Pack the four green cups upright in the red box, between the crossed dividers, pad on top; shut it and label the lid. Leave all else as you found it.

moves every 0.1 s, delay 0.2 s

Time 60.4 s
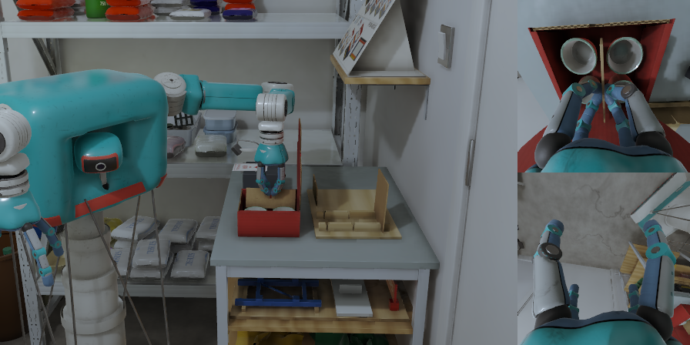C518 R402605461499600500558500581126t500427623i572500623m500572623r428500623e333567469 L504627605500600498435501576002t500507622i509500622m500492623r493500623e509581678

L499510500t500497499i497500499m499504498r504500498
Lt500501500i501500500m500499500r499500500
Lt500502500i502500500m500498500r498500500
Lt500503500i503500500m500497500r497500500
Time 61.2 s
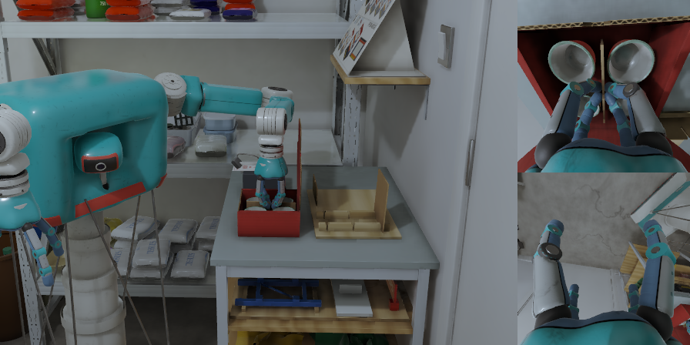C518 R402605461499600500558500581126t500427623i572500623m500572623r428500623e333567469 L504634605500600498435501576010t500511623i513500622m500488623r489500623e508583678

L500499501r498500500
hold
hold
hold
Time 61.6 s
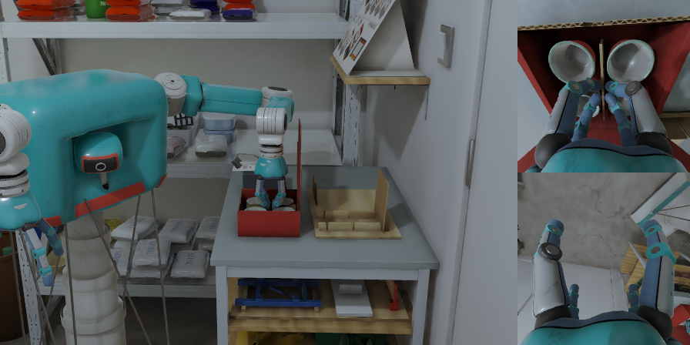C518 R402605461499600500558500581126t500427623i572500623m500572623r428500623e333567469 L504634605500600498435501576013t500513623i513500622m500486623r488500622e508583678

L499486501
L498474504501498500500r498500501
L495472517503490501500t500501500i501500500
L492477532504482503500t500502500i502500500m500499500r498500500
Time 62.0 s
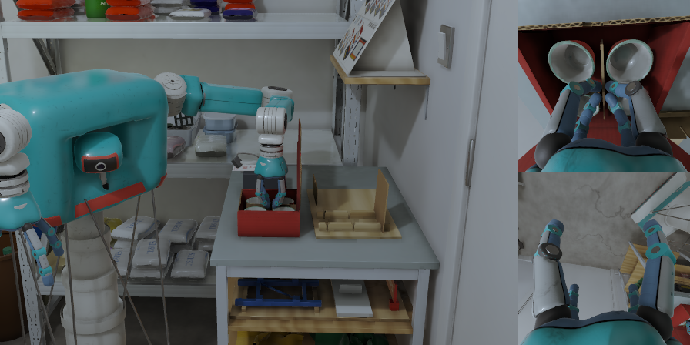C518 R402605461499600500558500581126t500427623i572500623m500572623r428500623e333567469 L504630605500600499435501576013t500513623i512500622m500486623r487500622e509580679

L491482545506475505500
L493485550508470505500t500502500i502500501m500498500r498500500
L497486550510468504500
L501486548510469503500t500501500i502500500
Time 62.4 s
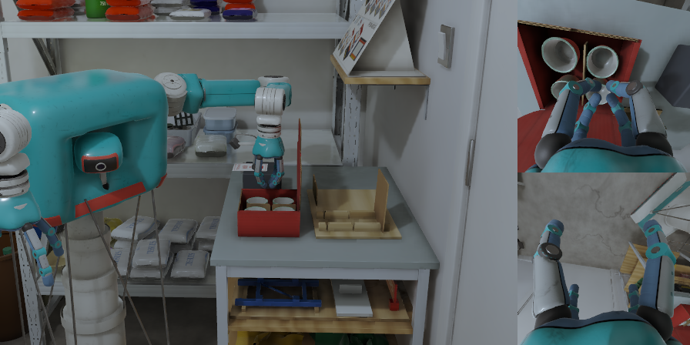C518 R402605461499600500558500581126t500427623i572500623m500572623r428500623e333567469 L501622617495600504419494558015t500514623i514500622m500486623r486500623e506574688

L507485546510469501500t500501500i501500500
L513485544510468499500i501500500m500499500
L520485539510468496500
L526485535509469494500t500501500i501500500r499500500
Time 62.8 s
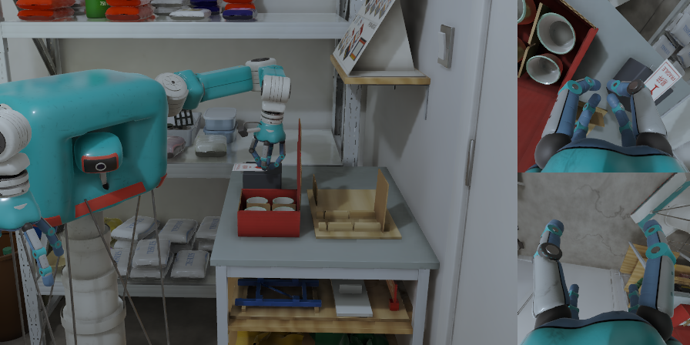C518 R402605461499600500558500581126t500427623i572500623m500572623r428500623e333567468 L503615641487598515401485507018t500516623i515500623m500484623r484500623e495561705

L528486529507470491500
L529488523505470488500i501500500m500499500
L529491516503470485500i501500500r499500500
L529496509501471484500t500501500i501500500
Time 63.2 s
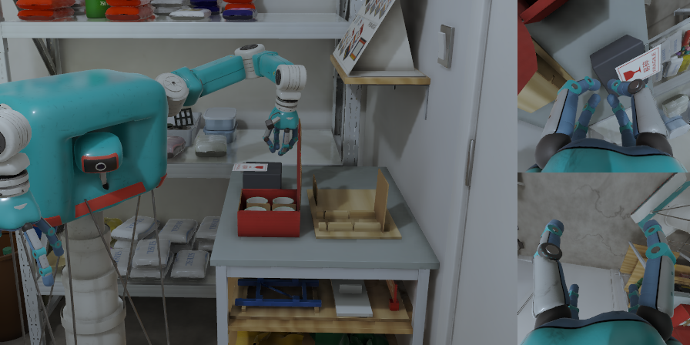C518 R402605461499600500558500581126t500427623i572500623m500572623r428500623e333567468 L514610655488597521408497461020t500517623i516500623m500484623r484500623e489555710

L529505502498473483500
L528516496494476483500
L526530489486485488500
L522538484479496495500
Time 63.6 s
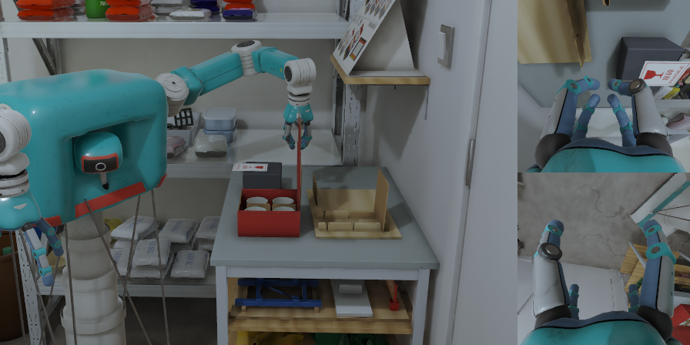C518 R402605461499600500558500581126t500427623i572500623m500572623r428500623e333567469 L525609658501598520431515430021t500517623i517500623m500483623r483500623e488554711

L514533484476507502500
L508522486476514506500
L505510490479513505500
L503504493485509503500
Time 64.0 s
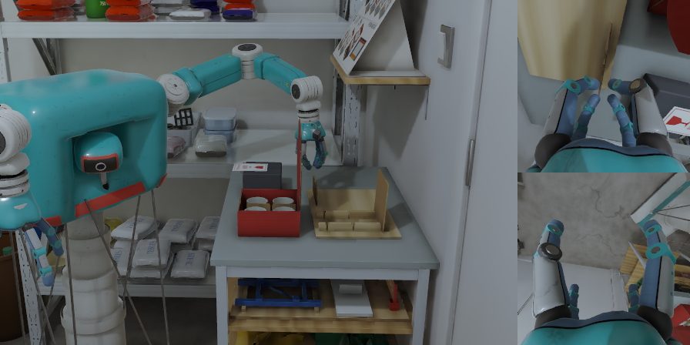C518 R402605461499600500558500581126t500427623i572500623m500572623r428500623e333567469 L535625651506599489437496423021t500518623i517500623m500483623r483500623e487557713

L500500497492505501500
L499499499
L499499500
hold
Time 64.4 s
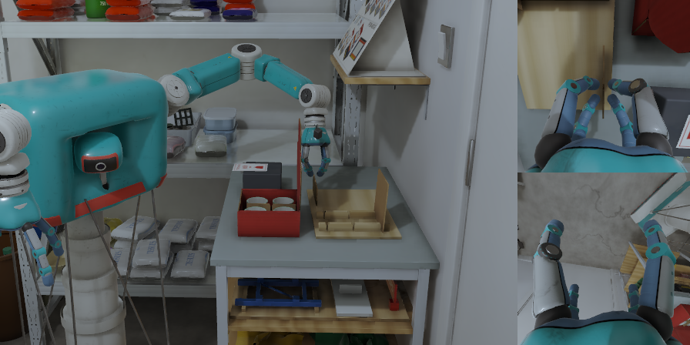C518 R402605461499600500558500581126t500427623i572500623m500572623r428500623e333567469 L536627648500596470429479433021t500518623i517500623m500483623r483500623e486557714

hold
hold
hold
L499498499
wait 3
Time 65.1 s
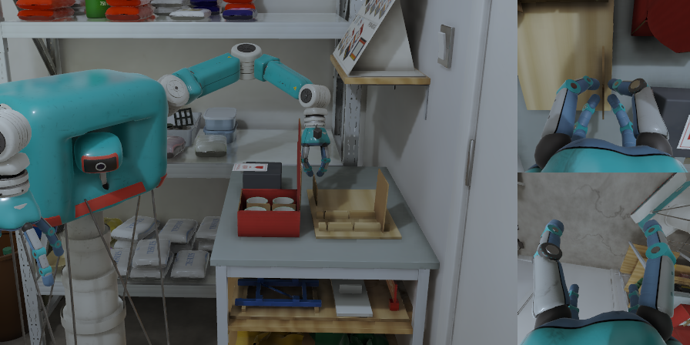C518 R402605461499600500558500581126t500427623i572500623m500572623r428500623e333567469 L536627648500596471429479433021t500518623i517500623m500483623r483500623e486557714

L500507500
L501514500
L501517500
L500514500
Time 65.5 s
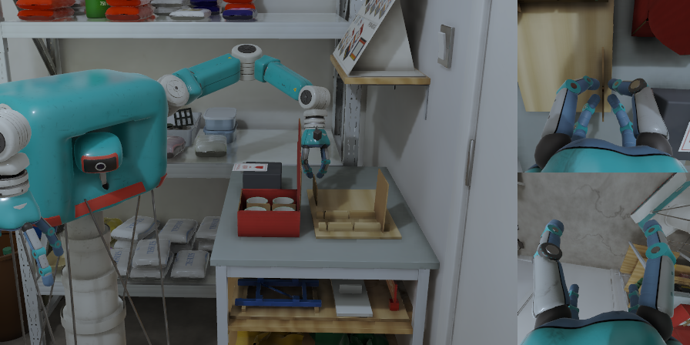C518 R402605461499600500558500581126t500427623i572500623m500572623r428500623e333567469 L536629648500596471429479433021t500518623i517500623m500483623r483500623e487558714

L499508500
hold
hold
Lt500496500i496500500m500504500r504500500
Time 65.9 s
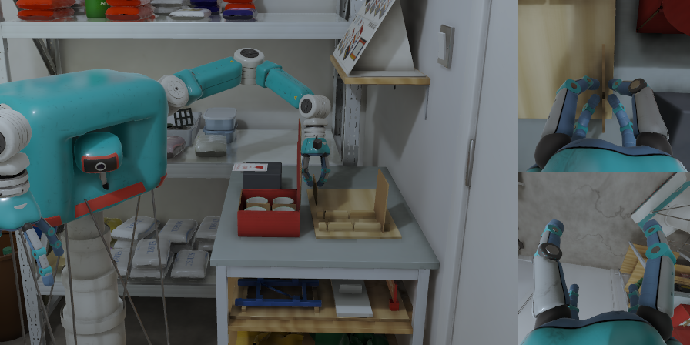C518 R402605461499600500558500581126t500427623i572500623m500572623r428500623e333567469 L536635648500596471429479433021t500518623i517500623m500483623r483500623e488561713

hold
Lt500495500i495500500m500505500r504500500
Lt500495500i495500500m500505500r505500500
Lt500496500i495500500m500505500r505500500
Lt500495500i495500500m500505500r505500500
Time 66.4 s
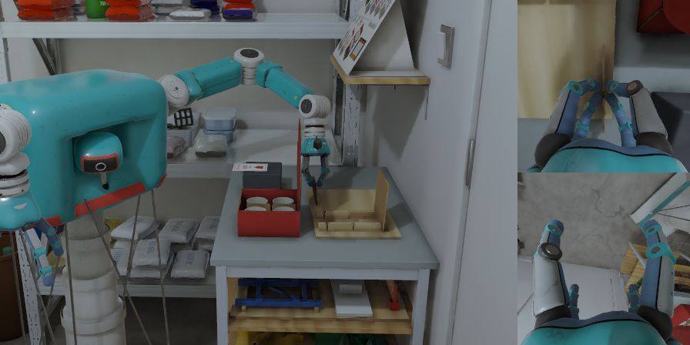C518 R402605461499600500558500581126t500427623i572500623m500572623r428500623e333567469 L536635648500596471429479433012t500513623i513500623m500487623r487500623e488561713

Lt500495500i495500500m500505500r505500500
Lt500499499i498500499m500502499r501500499
Lt500496497i492500495m500508495r507500495
Lt500492494i486500491m500514491r513500491
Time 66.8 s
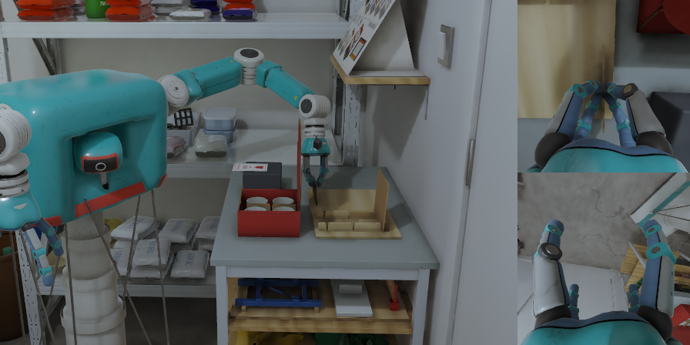C518 R402605461499600500558500581126t500427623i572500623m500572623r428500623e333567469 L536634648500596471429479433006t500509624i510500624m500490624r490500624e488561713

Lt500489493i484500489m500516489r516500490
Lt500490494i485500491m500515491
Lr514500492
hold
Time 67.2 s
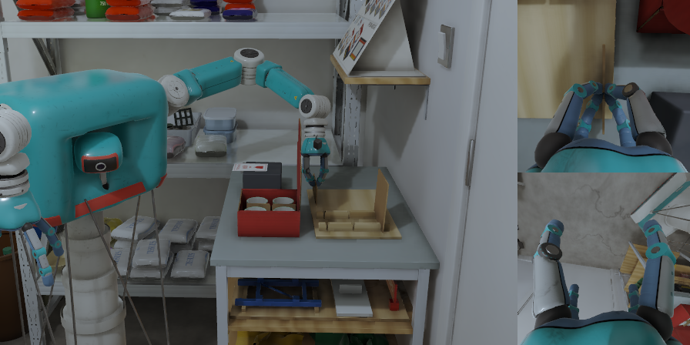C518 R402605461499600500558500581126t500427623i572500623m500572623r428500623e333567469 L536635648500596471429479433003t500508622i508500622m500492622r492500622e488561713

hold
R503500506501493498500t500502501i497500501m500497501r503500501 L499492502499504501500
R507502512501486496500t500509503i487500504m500487504r513500504 L498484503498509502500
R512504518502479494500t500505500i495500500m500495500r505500500 L494482506496517504500
R515504522503473492500 L490485509494524505500
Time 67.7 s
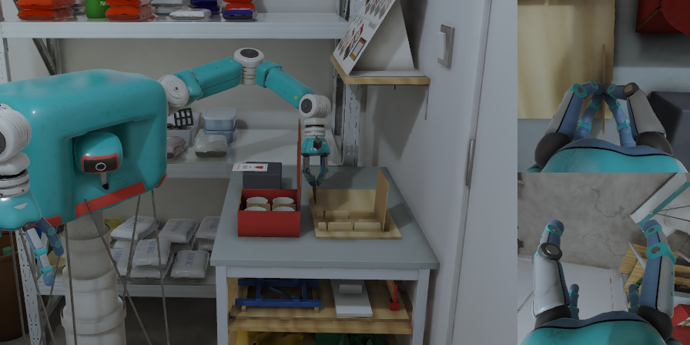C518 R403605462500600501555499584126t500428623i572500623m500572623r428500623e332567468 L536634648499595470428479434003t500508622i508500622m500492622r492500622e488561713

R517505525503470490500t500500498i501500498m500501498r499500498 L485488509492528506500
R517505526502470490500t500505499i496500498m500496498r504500498 L481489506491530505500e500498500
R517505527502471489500t500504499i497500499m500497499r503500499 L477489501489530504500e501498499
R517505527502471489500t500507499i494500499m500494499r506500499 L474488496488529504500
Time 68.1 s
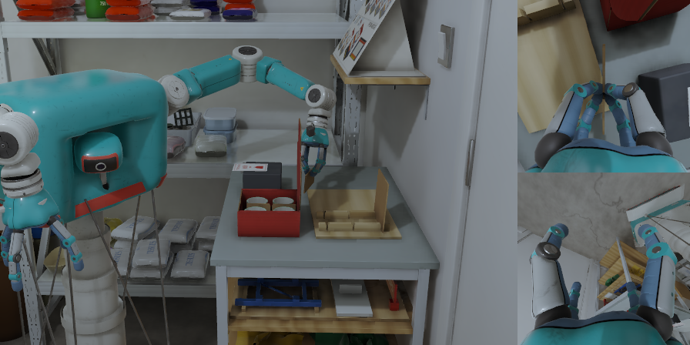C518 R410608472511599508515491598119t500433623i566500624m500566624r434500624e334572468 L530627651479591464411467468003t500508622i508500622m500492622r492500622e487559714

R518505529502471488500t500506500i496500500m500496500r504500500 L469486491487529504500
R518504529502471487500t500506500i491500500m500491500r509500500 L465483486486528505500
R517504531503471487500t500508500i495500500m500495500r505500500 L460479481487523507500
R518503532503472486500t500508500i492500500m500492500r508500500 L456474477489517508500
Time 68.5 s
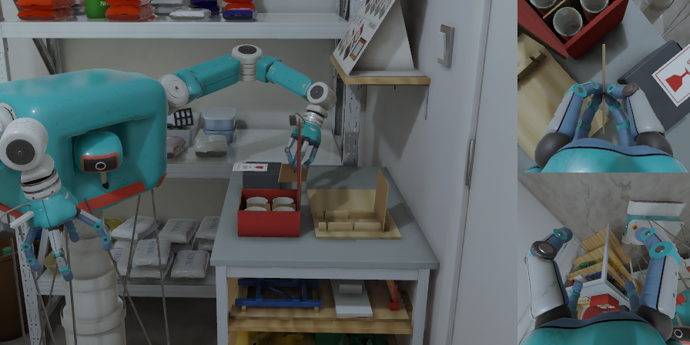C518 R418610485523596518470489595105t500441623i559500623m500559623r441500623e337578468 L518621648458582462409460514003t500508622i508500622m500492622r492500622e487558714

R518503533503472485500t500507500 L457472472492509509500
R518502534503473484500t500506500i491500500m500491500r509500500 L460473466494502509500
R519501535504474483500t500506500i495500500m500495500r505500500 L465476459495497508500
R520500536505475482500t500506500i492500500m500492500r508500500 L470478455495495507500
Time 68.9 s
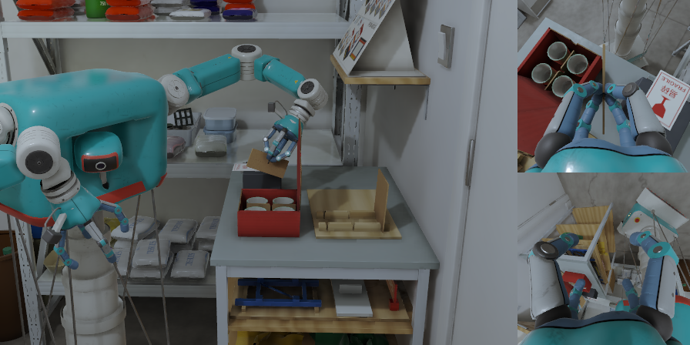C518 R426612499531589534432496573088t500450623i552500623m500552623r448500623e343587468 L500610637441570461420454539003t500508622i508500622m500492622r492500622e487558713

R520499537506476481500t500506500i495500500m500495500r505500500 L474480452494493507500e513511489
R520498539507477479500t500506500i491500500m500491500r509500500 L475481451493491507500
R520496540508479478500i495500500m500495500r505500500 L476481450492489508500
R520493540510482477500t500508500i492500500m500492500r508500500 L476482450492489509500
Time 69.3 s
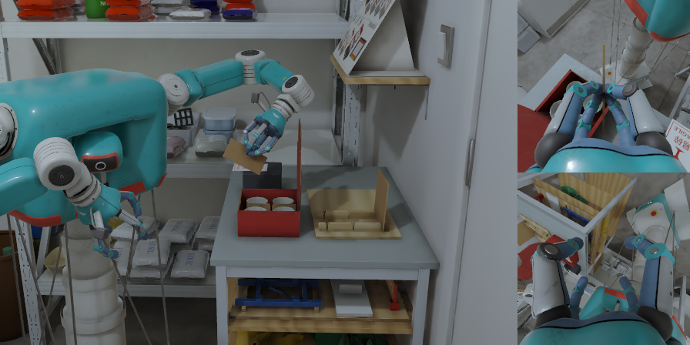C518 R435612515538575554411513544074t500457623i544500623m500544623r456500623e351599471 L487601617438560450422449536003t500508622i508500622m500492622r492500622e492563709

R520491540512485476500t500503500i496500500m500496500r504500500 L477482450491489510500
R520490540513487475500t500511497i483500496m500483496r517500496 L476480450490489512500
R519487539515490474500t500505500i494500500m500494500r506500500e518543530 L476479451490489514500e516518473
R519485537517494474500t500508500i493500500m500493500r507500500 L477480453490490515500e516517471
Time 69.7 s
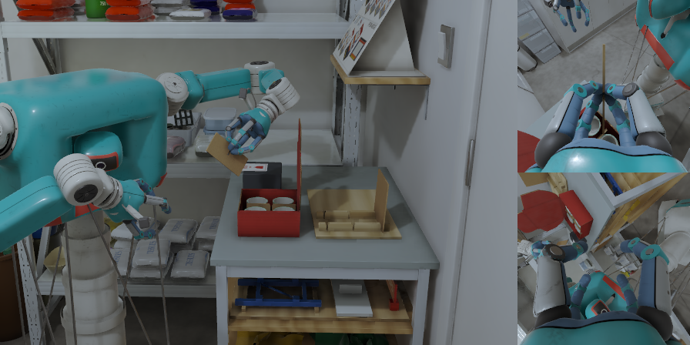C518 R444609533543550575411539525061t500463623i537500623m500537623r463500623e359614478 L477593594440545434424442530003t500508622i508500622m500492622r492500622e500571700

R518483534519498475500i499500501m500499501r501500501 L482483462491491513500
R517482531519501475500t500508498i487500496m500487496r513500496 L486487473493494510500
R515481527520504477500t500501501i498500501m500498501r502500501 L492492487496497505500
R513483523520506479500t500503501i492500501m500494501r508500501 L497497496
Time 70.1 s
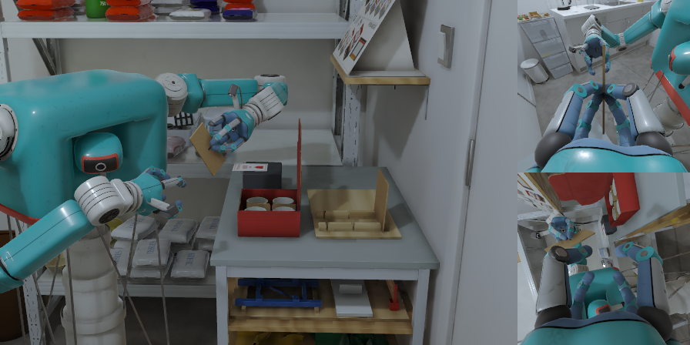C518 R452601549549511586429563532044t500472623i529500623m500529623r471500623e365633495 L469585575443524422433432529003t500508622i508500622m500492622r492500622e505578689

R510487518516507484500i500500502m500500502r500500502 L500499500499499500500
R507491512511506489500t500504501i497500501m500497501r503500501 L500499501
R503495506506504494500t500505500i497500500m500496500r503500500
Rt500503499i496500499m500496499r504500499
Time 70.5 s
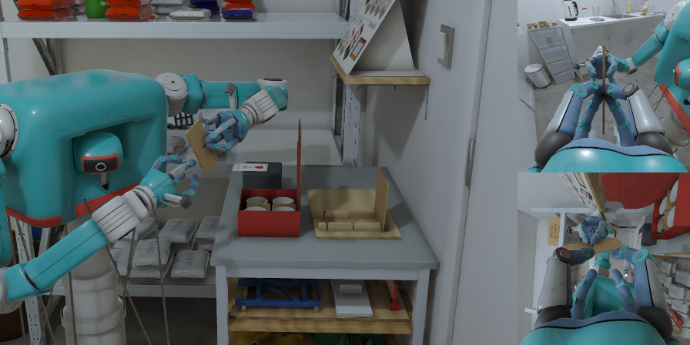C518 R458594558555475580451568555035t500475623i523500623m500523623r477500623e366644513 L468584573444520420434431529003t500508622i508500622m500492622r492500622e506578688

Rt500511495i483500493m500484493r517500493
Rt500504498i495500498m500495498r505500498
Rt500509496i488500494m500488494r512500494
Rt500496503i507500504m500507504r493500504
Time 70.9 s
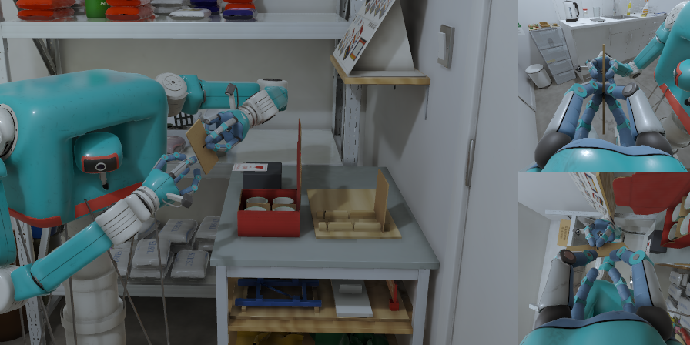C518 R458593559556470578455568558019t500482621i514500621m500515620r486500621e366645515 L468584573444520420434431529003t500508622i508500622m500492622r492500622e506578688

R499498501
R499498502i509500504r491500504
Rt500498501
Li486501492r513501493
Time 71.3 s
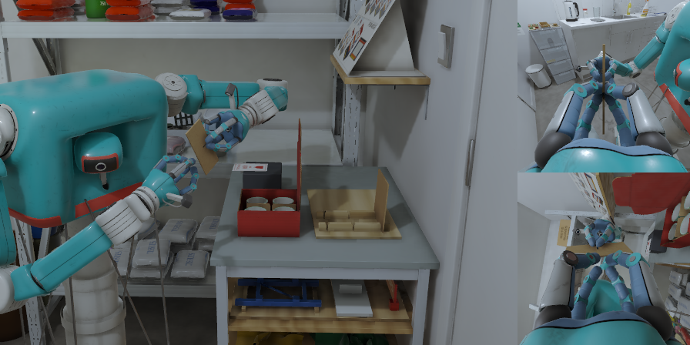C518 R458593559555470578455568558020t500482622i515500622m500516622r485500622e366645515 L468584573444520420434431529003t500508622i508500622m500492622r492500622e506578688

hold
hold
R501495506
R503492512
R506491514
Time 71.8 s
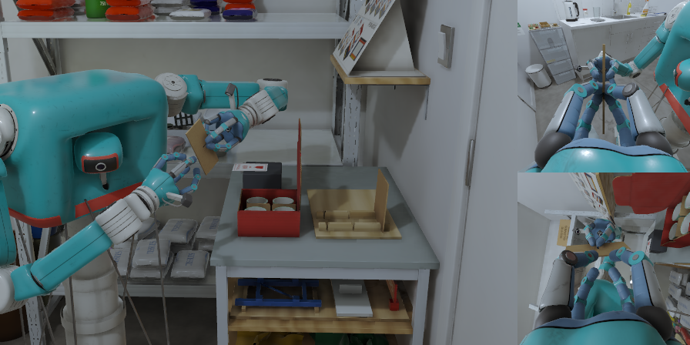C518 R458593559556470578455568558026t500480623i520500623m500520623r480500623e367645515 L468584573444520420434431529003t500508622i508500622m500492622r492500622e506578688

R507491514
R507491512
R506492510
R504495507
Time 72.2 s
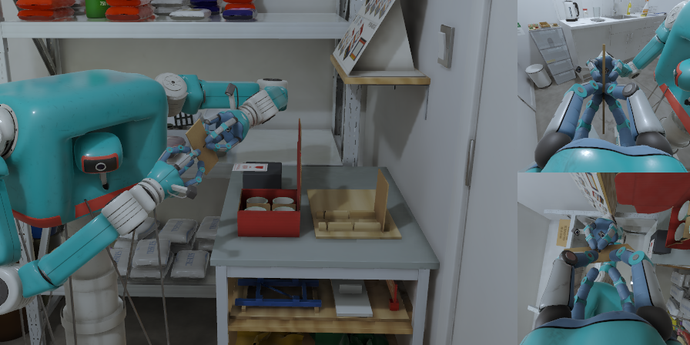C518 R461590565555470578455568558026t500480623i520500623m500520623r480500623e371644516 L468584573444520420434431529003t500508622i508500622m500492622r492500622e506578688

R501498503 Li486501491r513501492
hold
Rt500504500i496500500m500495500r504500500 Li486501491r513501492
Rt500505500m500494500 Li486501492r513501493
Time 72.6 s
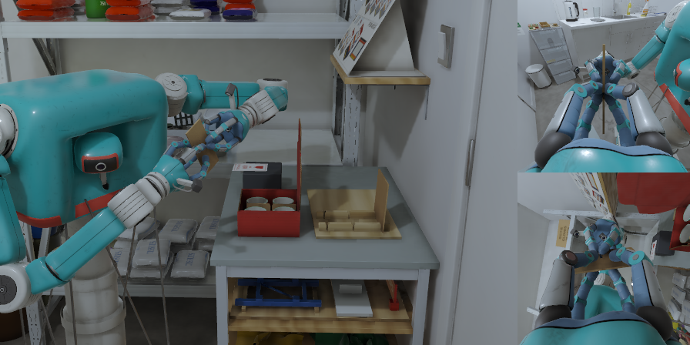C518 R462588567555470578455568558026t500480623i520500623m500520623r480500623e373643516 L468584573444520420434431529003t500508622i508500622m500492622r492500622e506578688

Rt500505500i495500500r505500500
Rt500505500i495500500m500494499r505500500 Li486501492r513501493
Rt500505500i495500500m500494499r505500500 Li486501491r513501492
Rt500505500i495500500m500494500r505500500 Li486501491r513501492
Rt500505500i495500500m500495500r505500500 Li486501491r513501492
